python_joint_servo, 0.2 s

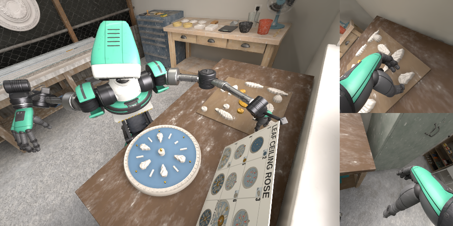R joints 112 129 -41 136 109 -95 33, 285 -414 1021, -2 2 -100, 93 -36 -2, 96, tips 15 -12 123, 21 106 124, 4 107 126, -12 107 121, -28 104 102. L joints 111 49 -84 55 50 -105 99, 640 517 857, 0 0 -100, 17 -98 0, 42, tips 15 -19 124, 24 -76 125, 7 -76 125, -10 -41 66, -22 -39 59. Torso joints 107. Base. Camera 919 -79 1486, -68 28 -68, 46 88 -10
right.servo_j([1.952, 2.249, -0.718, 2.380, 1.898, -1.656, 0.577])
right.gripper.move(0.096)
right.move_thumb(0.015, -0.012, 0.123)
right.move_index(0.021, 0.106, 0.124)
right.move_middle(0.004, 0.107, 0.126)
right.move_ring(-0.012, 0.107, 0.121)
right.move_little(-0.028, 0.104, 0.102)
left.servo_j([1.933, 0.849, -1.467, 0.967, 0.878, -1.840, 1.733])
left.gripper.move(0.042)
left.move_thumb(0.015, -0.019, 0.124)
left.move_index(0.024, -0.076, 0.125)
left.move_middle(0.007, -0.076, 0.125)
left.move_ring(-0.010, -0.041, 0.066)
left.move_little(-0.022, -0.039, 0.059)
torso.move(0.107)
base.move(0.000, 0.000, 0.000)

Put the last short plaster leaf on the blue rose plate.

right.move_little(-0.028, 0.104, 0.103)
left.servo_j([1.930, 0.849, -1.466, 0.967, 0.877, -1.837, 1.734])
left.move_index(0.024, -0.075, 0.125)
left.move_ring(-0.010, -0.041, 0.065)
left.move_little(-0.021, -0.039, 0.059)
